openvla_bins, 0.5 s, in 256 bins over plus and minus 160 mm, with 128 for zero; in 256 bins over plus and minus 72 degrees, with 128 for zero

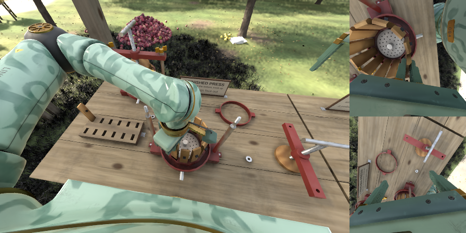R 441 -103 318, 0 59 81, 43 73 -53, 110. L 0 93 388, 0 58 81, -62 64 -46, 11. Base. Head 9 54. Camera 1369, 0 -59 -81

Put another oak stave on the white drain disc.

128 128 128 128 128 128 255 128 140 144 128 129 128 0 128 128 128 128 128
